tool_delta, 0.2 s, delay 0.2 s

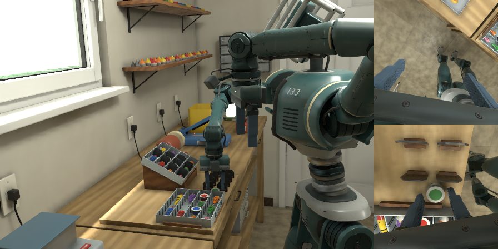R 82 553 1368, 0 100 -1, 100 0 -2, 44. L 130 227 875, 0 100 0, -8 0 100, 110. Base. Camera 603, -1 22 98, 100 5 0

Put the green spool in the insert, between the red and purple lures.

R500500514500500500500 L500500500
